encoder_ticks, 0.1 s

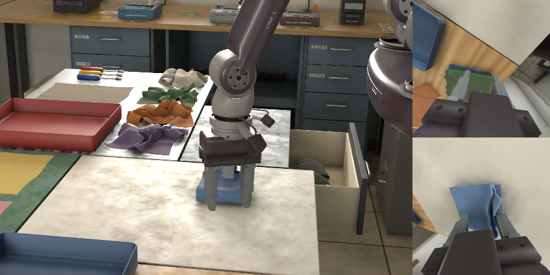R joints 0 59 30 79 67 29 -64, 446 -91 838, -1 44 -90, -1 -90 -44, 62. L joints 22 28 36 91 0 24 -91, 412 330 973, 0 0 -100, -94 -35 0, 50. Torso joints 827. Base. Camera 329 1336 1456, 11 -93 -34, -99 -13 2
2050,2725,2388,2945,2807,2373,1322,62,2297,2364,2459,3089,2044,2326,1014,50,827,0,0,2048

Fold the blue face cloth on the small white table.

2028,2701,2373,2980,2774,2332,1373,68,2297,2363,2459,3089,2044,2326,1014,50,827,0,0,2048
